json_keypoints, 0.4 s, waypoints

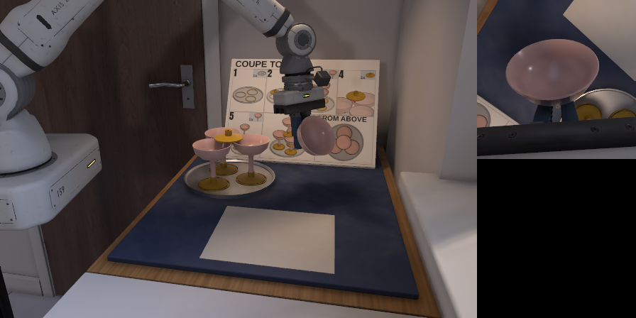R 669 118 130, 9 -11 -99, -82 -58 -1, 11. Camera 582 -761 422, -6 93 -35, 100 6 -2
{"arm": {"points": [658.6, 131.7, 249.0, 681.5, 127.0, 130.3, 656.6, 109.2, 130.1]}}

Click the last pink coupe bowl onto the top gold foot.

{"arm": {"points": [538.5, 196.3, 275.2, 594.9, 156.0, 176.3, 574.4, 137.0, 176.3]}}
